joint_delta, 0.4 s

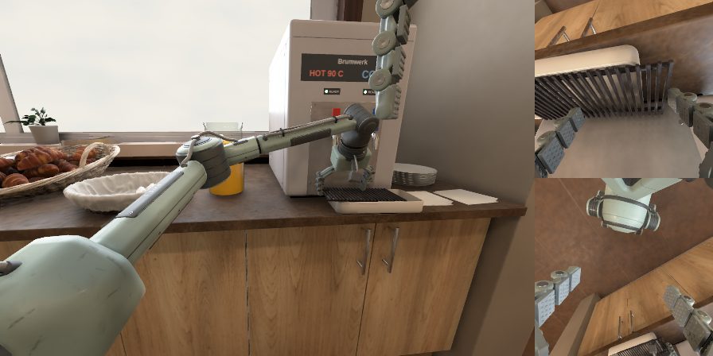R joints 154 14 -99 86 -28 102 -107, 332 31 256, 0 0 -100, 0 100 0, 116. L joints 104 35 -88 74 68 -91 79, 745 268 51, 46 27 -84, -65 75 -12, 116. Torso joints 196. Camera 140 59 254, 75 61 -26, 63 -77 0

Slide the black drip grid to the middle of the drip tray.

L494455503445495510493500
